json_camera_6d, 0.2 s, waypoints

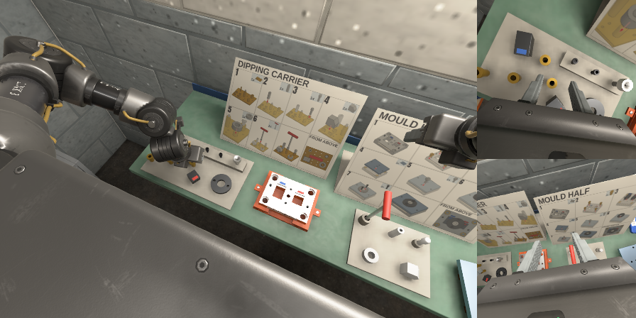R 374 -33 452, 21 -2 98, 93 31 -19, 60. L -156 -9 783, 8 11 99, 98 17 -10, 50. Base. Head 25 58. Camera 731, 0 -53 -85
{"right": {"position": [0.374, -0.033, 0.452], "rotation": [0.299, -0.950, -0.088, 0.930, 0.311, -0.195], "gripper": 0.060}, "left": {"position": [-0.156, -0.009, 0.783], "rotation": [0.177, -0.979, 0.096, 0.981, 0.168, -0.099], "gripper": 0.050}, "base": [0.000, 0.000, 0.000], "head": [0.432, 1.017]}

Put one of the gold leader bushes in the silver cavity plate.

{"right": {"position": [0.374, -0.033, 0.452], "rotation": [0.305, -0.949, -0.082, 0.930, 0.315, -0.190], "gripper": 0.060}, "left": {"position": [-0.156, -0.009, 0.783], "rotation": [0.175, -0.980, 0.096, 0.981, 0.165, -0.106], "gripper": 0.050}, "base": [0.001, 0.000, 0.000], "head": [0.430, 1.017]}
